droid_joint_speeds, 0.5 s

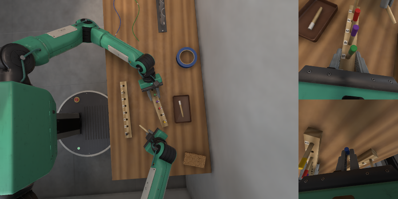R joints 95 29 -115 97 -62 60 95, 531 -61 59, -28 31 -91, -66 -75 -5, 9. L joints 30 37 -36 105 -106 69 -37, 574 126 28, 18 -68 -71, -96 -26 0, 34. Torso joints 658. Camera 539 33 977, 0 8 -100, 100 -7 0

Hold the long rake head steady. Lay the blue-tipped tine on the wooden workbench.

[-0.17, -0.02, 0.00, -0.14, 0.09, -0.01, -0.06, 1.00, 0.00, 0.00, 0.00, 0.00, 0.00, 0.00, 0.00, 0.78, 0.000]
